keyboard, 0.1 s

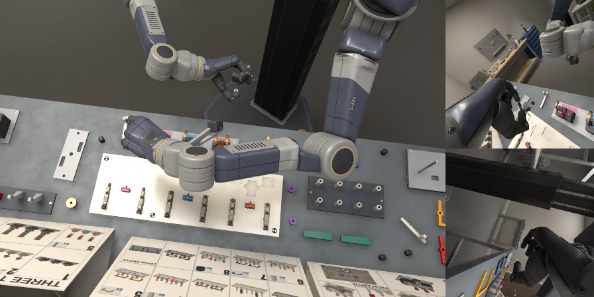R 84 912 510, 70 47 -53, 62 -4 78, 19, tips 16 23 107, 17 71 108, 6 44 74, -10 40 66, -21 39 60. L -162 837 337, -30 94 17, 70 34 -63, 12, tips 18 -28 107, 18 -65 108, 6 -45 62, -10 -42 56, -22 -42 51. Base. Camera 1006, 2 93 36, 100 -2 0

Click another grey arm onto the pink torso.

L> d2 f4 w3 k2 e2 j3 x12
